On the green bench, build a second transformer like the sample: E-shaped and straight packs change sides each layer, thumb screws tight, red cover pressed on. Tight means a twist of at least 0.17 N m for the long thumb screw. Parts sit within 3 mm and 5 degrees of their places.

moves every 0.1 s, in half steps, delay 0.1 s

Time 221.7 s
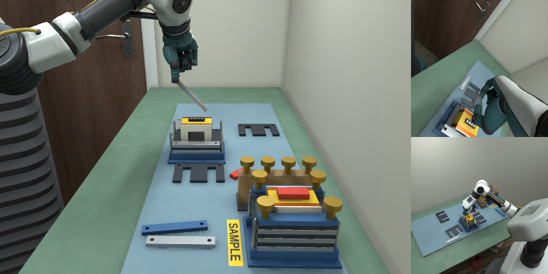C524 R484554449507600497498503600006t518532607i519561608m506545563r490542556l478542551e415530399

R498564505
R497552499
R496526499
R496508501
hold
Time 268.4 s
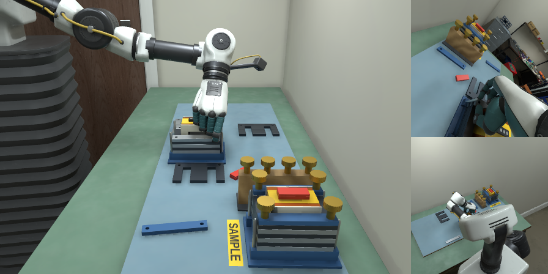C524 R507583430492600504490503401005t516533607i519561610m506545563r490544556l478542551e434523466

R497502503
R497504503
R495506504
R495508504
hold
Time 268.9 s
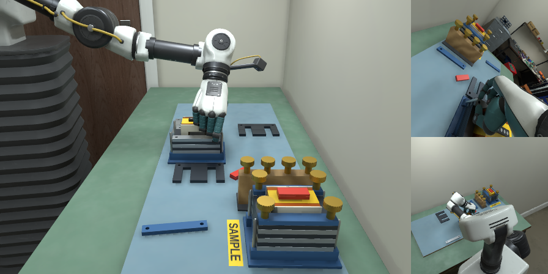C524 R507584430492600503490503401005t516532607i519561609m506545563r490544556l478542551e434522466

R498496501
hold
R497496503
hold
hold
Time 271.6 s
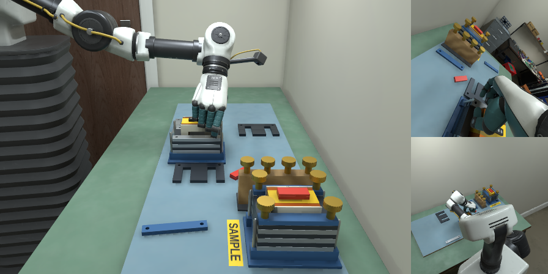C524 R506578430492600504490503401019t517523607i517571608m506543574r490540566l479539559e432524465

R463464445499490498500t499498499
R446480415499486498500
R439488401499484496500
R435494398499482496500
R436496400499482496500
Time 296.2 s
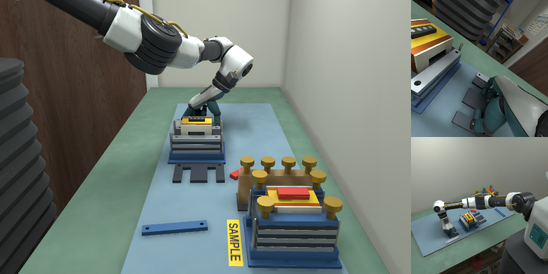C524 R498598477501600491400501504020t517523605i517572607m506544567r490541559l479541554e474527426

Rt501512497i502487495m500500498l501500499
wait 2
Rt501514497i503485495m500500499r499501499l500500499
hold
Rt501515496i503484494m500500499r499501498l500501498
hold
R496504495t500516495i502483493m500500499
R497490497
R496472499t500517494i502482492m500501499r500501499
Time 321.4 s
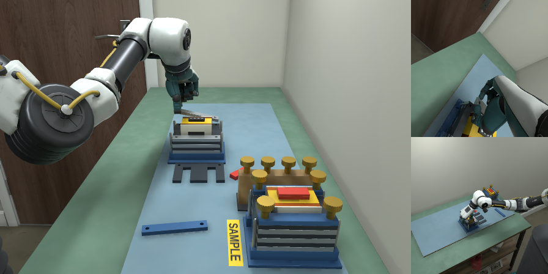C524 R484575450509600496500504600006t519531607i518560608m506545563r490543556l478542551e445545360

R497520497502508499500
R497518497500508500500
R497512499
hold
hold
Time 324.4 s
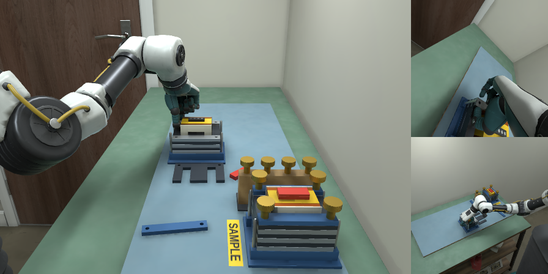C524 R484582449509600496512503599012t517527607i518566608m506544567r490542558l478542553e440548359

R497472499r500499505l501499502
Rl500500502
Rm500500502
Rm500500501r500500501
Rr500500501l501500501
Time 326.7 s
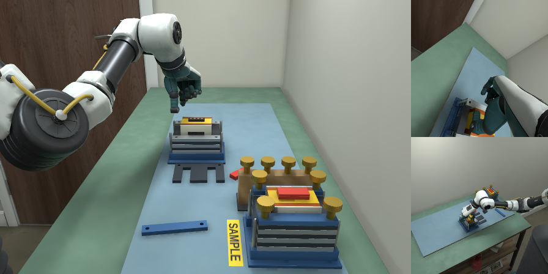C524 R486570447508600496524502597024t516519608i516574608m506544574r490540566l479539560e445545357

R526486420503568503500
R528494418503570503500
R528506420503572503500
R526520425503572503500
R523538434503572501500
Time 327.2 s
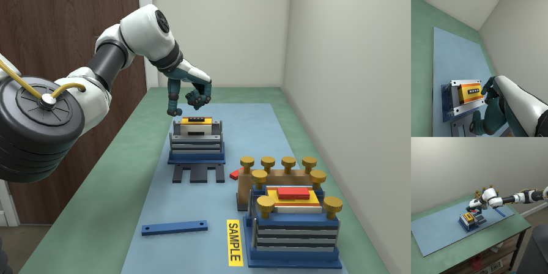C524 R492568428502600496573501568024t516519607i516574608m506544574r490540566l479539560e451536337

R520554444504570501500
R513566459504566501500
R507570472502562499500
R502564487502550499500
R500558494502536499500
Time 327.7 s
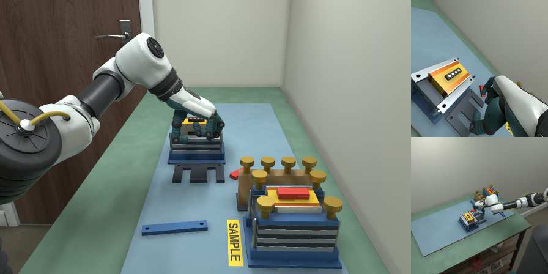C524 R497581415500600499599500517024t516519607i516574608m506544574r490540566l479539560e442544337

R499552498500518500500
R498548501
R496530501
hold
R498498501
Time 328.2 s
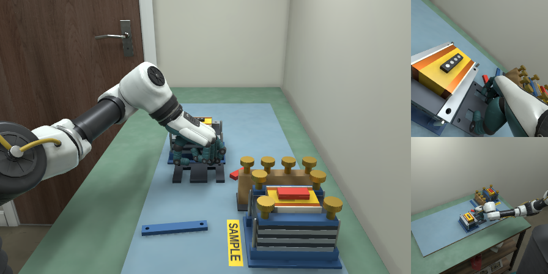C524 R497594414500600500600500500024t516519607i516574608m506544574r490540566l479539560e433552343

hold
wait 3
R498506501499502498500
R498514501501502497500
R498522501502502499500
R497522499
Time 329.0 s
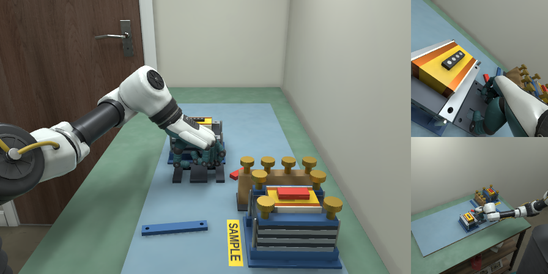C524 R497595414501600500600499500024t516519607i516574608m506544574r490540566l479539560e432553344

R497516499
Rt501505500i501495500
Rt502510501
Rt501509501i500495500
Rt500502500i500497498
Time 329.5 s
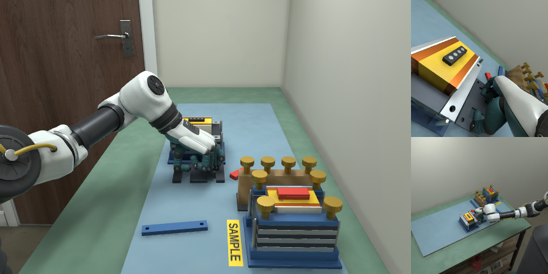C524 R497598414500600501600500500020t517523606i517571608m506544574r490540566l479539560e432553344

Ri501495498m500500498r500500498l500501498
Rt500503498i501493497m500500497r500500497l500500498
Rt500505499m500500497l500500497
Rt500506499i501493498m500500497r500500497l500500498
Ri501492498l500501498
Rt500507498m500500498r500501498
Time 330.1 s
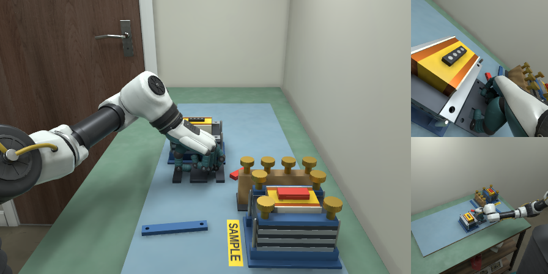C524 R497598414500600501600500500020t516522606i517571608m506544570r490540563l479539557e432553344

R497508499t501508498i502491497m500500498r500501498l500501498
hold
Rt501509498i502490497
Rt500510497i501489496m500500499r500501499
hold
Rt501512497i502488496m500500498r500501499l501500499
Ri502487495r500500499
hold
Rt501514496i502486495m500501499r500500499
hold
Ri503485494r499501498l500501499
Rt502515495i503484493m500500499
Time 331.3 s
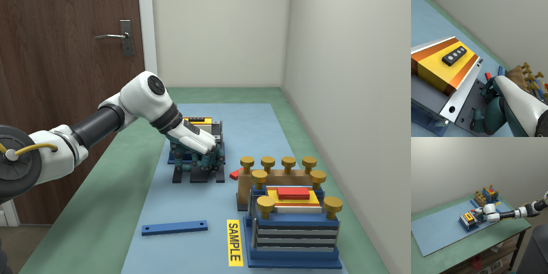C524 R497598414500600501600500500020t517522606i517571608m506545565r490543558l478541553e432553344

hold
R498506501t501517495i502483493m500500499r500500499l500500499
R498492501
R497476499t501518494i503482492m500500499
R497456499
R496442501
R496456501t502519492m500501499r500501499l500501499
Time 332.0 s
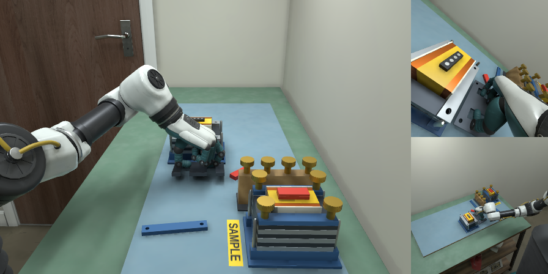C524 R497593414500600500600500499020t517522607i517570609m506544564r490542557l478541552e433552343

hold
hold
R500494500
hold
R498488501
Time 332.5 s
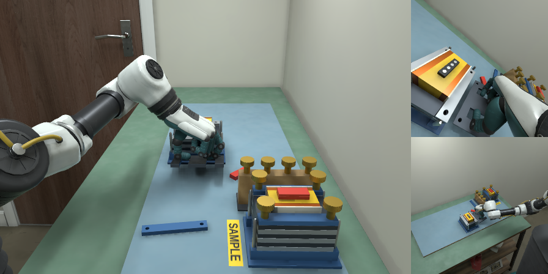C524 R497590414500600500600500499020t517522607i517570609m506545563r490543556l478542551e435551342

R498476501e503480501
R498458501e501462502
R499438503e503446501
R498436501e504446501
R497442499e504450499
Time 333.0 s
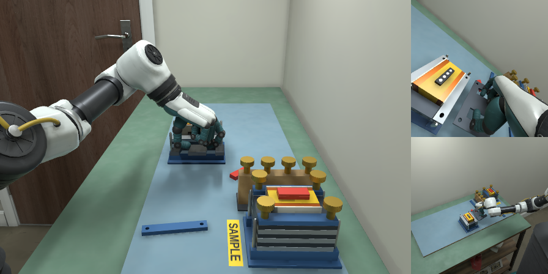C524 R497581415500600500600500499020t517522607i517570609m506545563r490543556l478542551e435545342

R497452499e502454499
R497466499e496458501
R498482501e494474502
hold
hold
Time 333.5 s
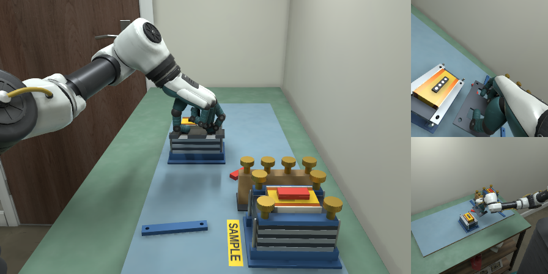C524 R497573414500600500600500499020t518522607i517570609m506546563r490543556l478542551e434535343

hold
Rt500519491
hold
R497502486500508500500
R497518467500518500500
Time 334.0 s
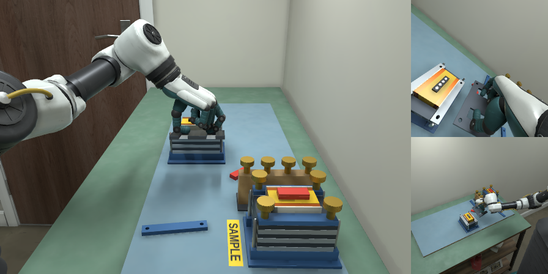C524 R497574414500600500600500499020t517523607i517570609m506546563r490543556l478542551e434535343

R495538444500530500500
R494548432500538500500
R494554425498540501500
R496552429499540498500
R495548434499538498500
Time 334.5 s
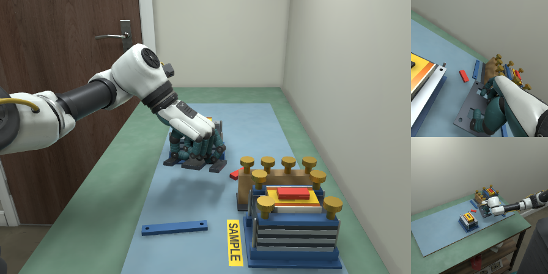C524 R496587398500600500595500468020t517523607i517570609m506546563r490543556l478542551e431535335

R494540443500532500500
R494534455498524501500
R497528469498518501500
R497518486
R499506496500504500500
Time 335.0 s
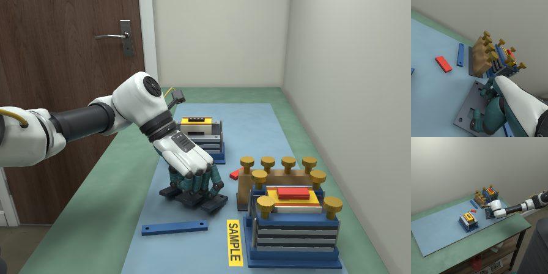C524 R496595388500600500587500451020t517523607i517570609m506545563r490543556l478542551e429535333

hold
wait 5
R499496503
R499500503
R499502503
R499504503
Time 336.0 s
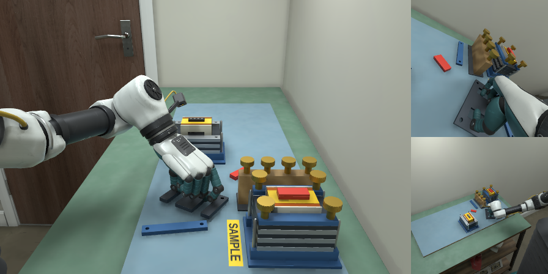C524 R496597388500600500587500450020t517523607i517570609m506546563r490543556l478542551e429536334

R499506503
R498494501
hold
hold
R499496503
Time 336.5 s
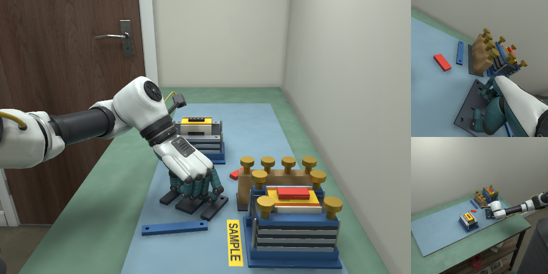C524 R496597387500600500587500450020t517523607i517570609m506546563r490543556l478542551e429536334

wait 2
R498498501t500515494i503485494
Rt500506498i501494498
Rt500499500i500501500
Rt499497500i499503500
Rt499495501i499505500
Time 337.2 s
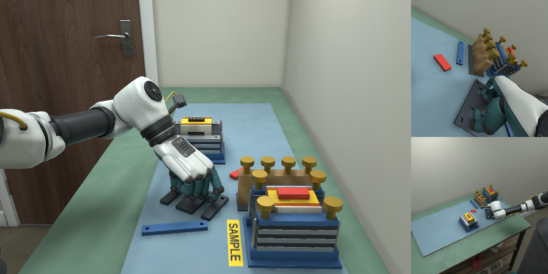C524 R496597388500600500587500450020t517522607i517571609m506546563r490543556l478542551e429536334

Rt499496500
Rt500499499m500499505r500498503l501498502
Rt500500499i500501499l500499502
R499494503i500500499m500499506r500498504
R499482503m500499505r500498503l501499505
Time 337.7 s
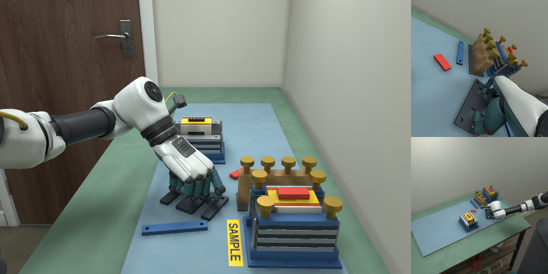C524 R496597388500600500587500450026t516519606i516575608m506544567r490541559l478541553e429536334

R499470503m500499505r500498504l501499504
R498472501m500500504l500500503
Rm500500503r500500502l500500502
Rr500500502
hold
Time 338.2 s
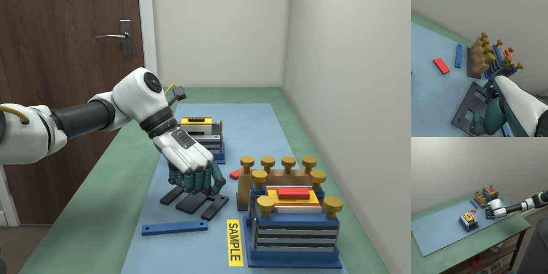C524 R496593388500600500587500450025t516519606i516575608m506544574r490539563l478540558e430534332

Rr500500502l500500501
R498488501
R499470503500498500500r500501501
R501458504500488500500r500501501l501499501
R505458509500474500500
R510464516500458500500
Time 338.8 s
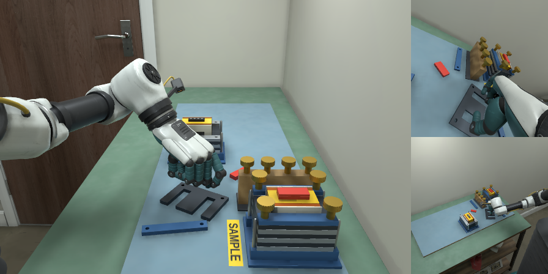C524 R496588388500600500589500455025t516519606i516575608m506543574r490540566l479539559e433532330

R518470525502446499500
R525476534502438499500
R530482540502434499500
R532488542503432501500
R533494543503430501500
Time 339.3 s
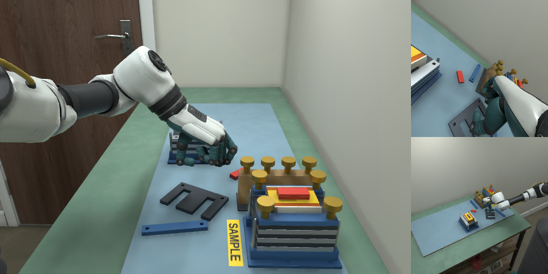C524 R502582395500600501600500502025t516519606i516575608m506543574r490540566l479539559e441522322

R533496543503430501500
R533498543503432501500
R533496543504434501500
R532496542504434501500
R531496540504436499500
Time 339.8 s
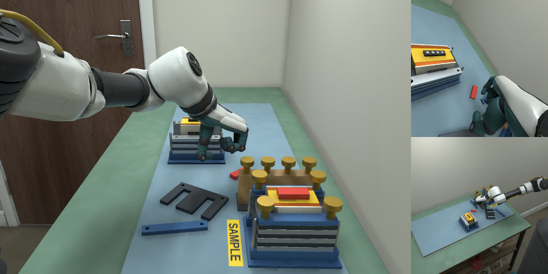C524 R510582405498600502582501557025t516519606i516575608m506543574r490540566l479539559e449514322

R527496533502440499500
R520496525501442502500
R501496504501438502500
R482496479503434501500
R467496461503432501500
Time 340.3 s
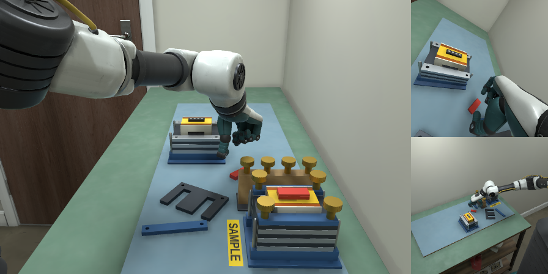C524 R514582410496600501543501590025t516519606i516575608m506543574r490540566l479539559e455511330

R462496454501430502500
R461496457499430503500
R462496459499430503500
R462496459499430504500
R462498459499430504500
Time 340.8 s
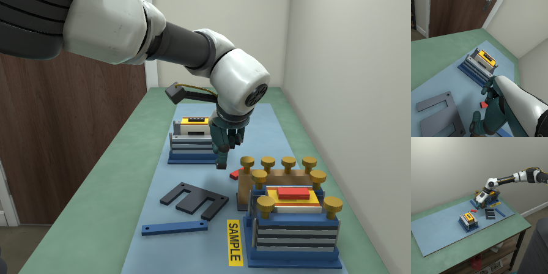C524 R506582399495600499481500598025t516519606i516575608m506543574r490540566l479539559e462499328

R462502459499430503500
R462508459499430503500
R464516460497430503500
R466524465497432503500
R473528473496440501500
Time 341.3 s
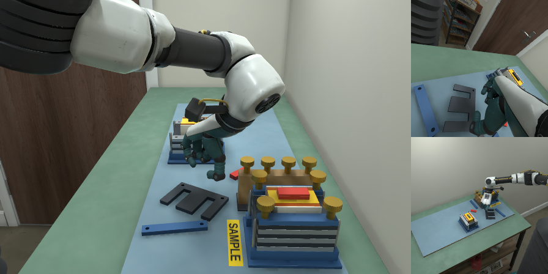C524 R499585390495600496434499575025t516519606i516575608m506543574r490540566l479539559e461504333

R481528483496450501500
R488532490496466501500
R492536495
R494528496497494499500
R496510499497498499500
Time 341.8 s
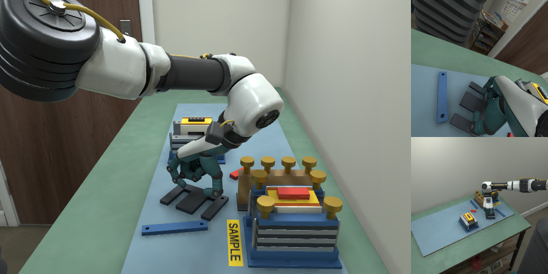C524 R496593387495600493414499552025t516519606i516575608m506543574r490540566l479539559e457514344

hold
hold
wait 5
R495496498
hold
hold
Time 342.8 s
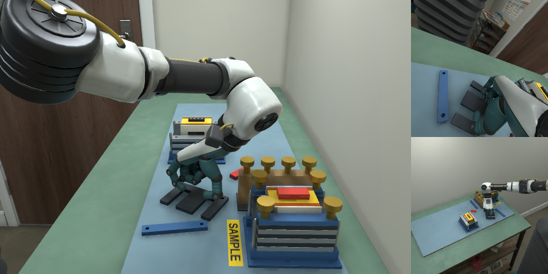C524 R496594387496600492414500551025t516519606i516575608m506543574r490540566l479539559e456515346

hold
R496504499
R496512501
R496520501
R496520501
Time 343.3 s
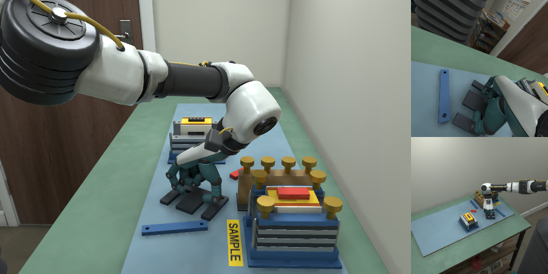C524 R495596387496600493414500551025t516519606i516575608m506543574r490540566l479539559e456516347

R496512499
Rt500505500i501494500
Rt500507500i501497499
Rt500510498i501491497m500500498r500500498l500500498
Rt500509498i501492496m500500497r500500497
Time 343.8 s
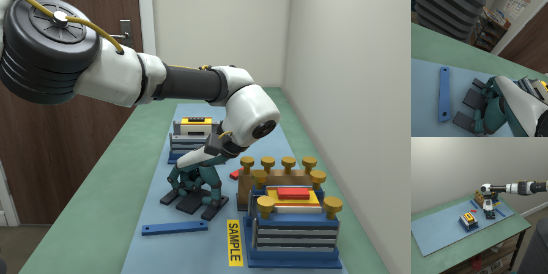C524 R496598387497600492414501551020t517522606i517572607m506543574r490540566l479539559e456517350

Rt500505499i501494498m500500497l500500497
Ri501493498m500500497r500500497
Rt500507499i501492498m500500497l500501498
Rt500508499i501491498m500500497r500501498l500501498
Rt500509498i501490497m500500497r500501498
hold
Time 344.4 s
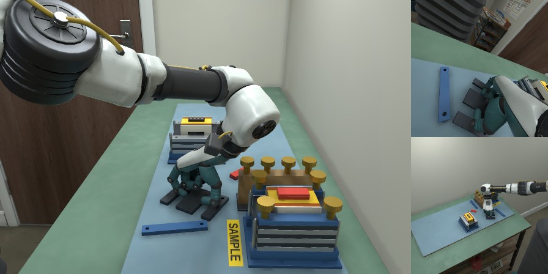C524 R496598387497600492414501551019t517523605i517572607m506544569r490540562l478540555e456517350

Rt501511497i502489496r500501498l500500499
hold
Rt500512497i502488496m500501499l500501499
R493506498
Rt500513497i502486495m500501499r500501499l501501499
Rt500514497m500500499
Rt501515496i503485494r499501498l500500499
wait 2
R493506498t500517495i502483493m500500498r500500499l500500499
hold
Rt501518494i503482492
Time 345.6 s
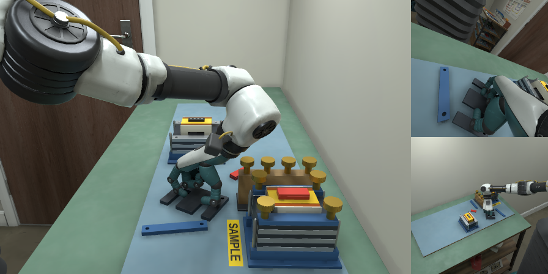C524 R496598387496600492414501551020t518523606i517571607m506544565r490543557l478541552e456517350

hold
R494502500
R495484498
R495462498501502502500
R497444503501512502500
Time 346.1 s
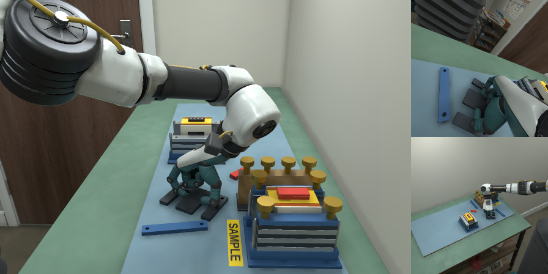C524 R495597387496600492414500551019t518523606i518571608m506544563r490542557l478541552e456517349

R500438506500522500500
R502436512500538500500
R507436519502552499500
R511438530502562499500
R516442539500568500500
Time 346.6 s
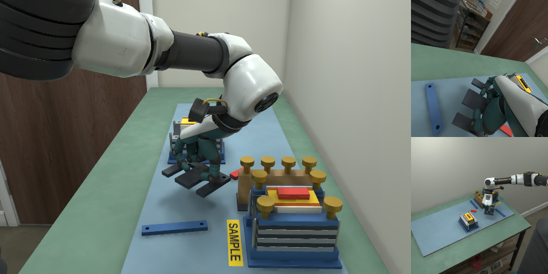C524 R497583390494600494432500574019t517523607i518571608m506544563r490542557l478541552e460505334

R521448548501570502500
R524454555502570499500
R526464561502570499500
R527470563502570499500
R527478563500568500500
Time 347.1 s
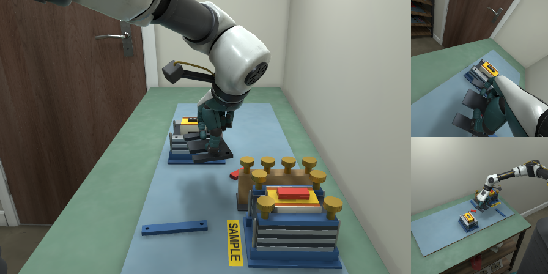C524 R503574402491600498484500599019t517523607i518571608m506544563r490542557l478541552e465489327

R528482564499566498500
R526486567501566497500
R525488568503564497500
R523490568501566497500
R520492572501568497500
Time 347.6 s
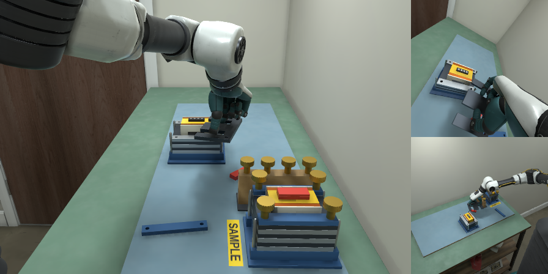C524 R509571418491600503539501592019t517523607i518571608m506544563r490542557l478541552e461502329

R505494566499570498500
R486494556499570498500
R463494522499570496500
R448494485501570496500
R439496456499570498500t502519492i501483493m500501499r500501499l500501499
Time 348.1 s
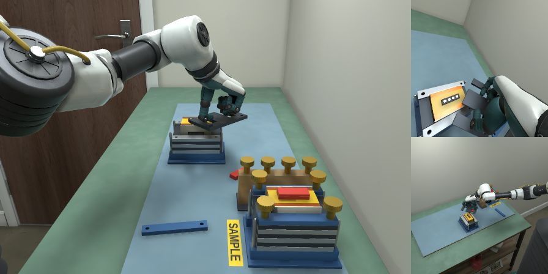C524 R507571429494600507583501556019t517523607i518571608m506544563r490542557l478541552e448524343

R440498445499568498500
R448510451499564498500
R460522461499556498500
R474530475498542501500
R487534488498526501500
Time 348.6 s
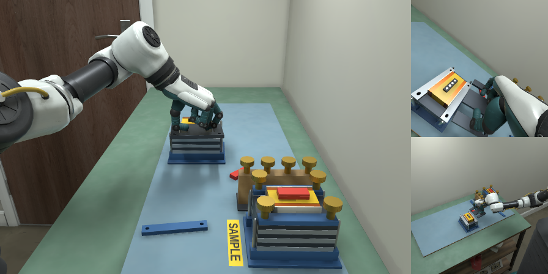C524 R495574418500600509600500506019t518524607i516571609m506545562r490543556l478542551e435534339

R495524498
R497510499
hold
hold
hold
Ri504482491
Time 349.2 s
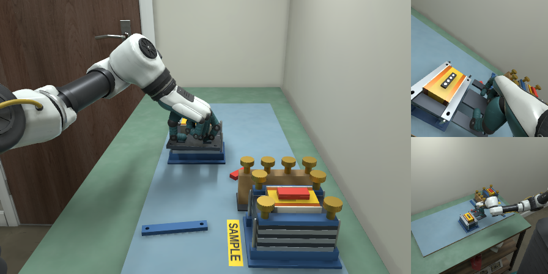C524 R495579417500600509600500498019t518524607i516571609m506545562r490543556l478542551e430537342

hold
hold
hold
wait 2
R499496503
hold
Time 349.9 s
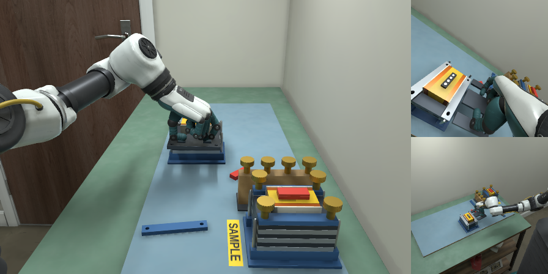C524 R495579417500600509600500498019t518524607i519571609m506545562r490543556l478542551e430537342

hold
hold
R498494501503504497500
R497494503506504494500
R496496508507504495500
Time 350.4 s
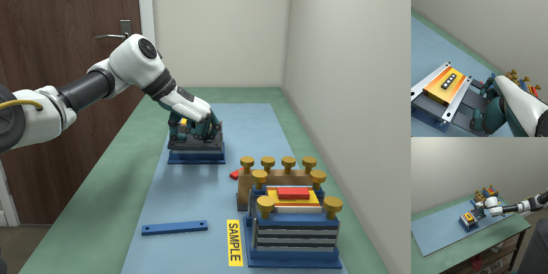C524 R495579417501600510600499497019t518524607i519571609m506545562r490543556l478542551e430537342

R497498510
R499502509
R499506504
R498502501
hold
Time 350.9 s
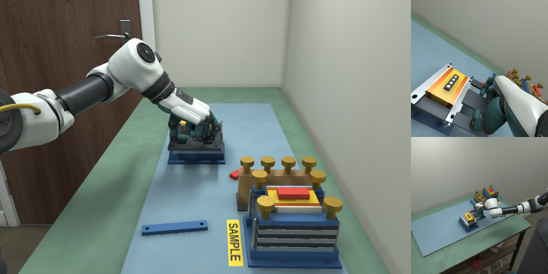C524 R495581419503599512600498496019t518524607i519571609m506545562r490543556l478542551e428538344

hold
hold
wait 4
R497494503499498498500
R498494505
R498494507
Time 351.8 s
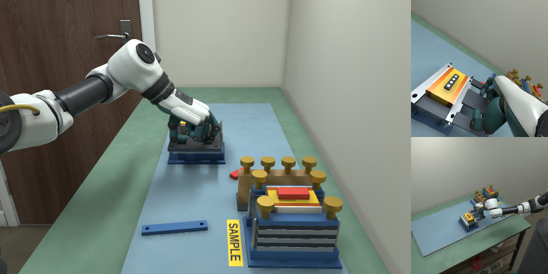C524 R495581419503599512600497496019t518524607i519571609m506545562r490543556l478542551e428538344

R499494509
R497496510
R497496510
R497496510
R497494510
